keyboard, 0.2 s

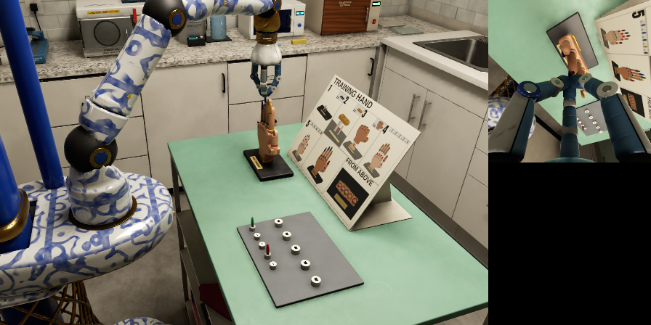R 65 472 1191, 0 100 0, 76 0 -65, 0, tips 0 -8 146, 7 3 146, -4 2 147. Base. Camera 715, 0 52 86, 100 -1 0

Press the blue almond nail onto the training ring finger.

> f2 s1
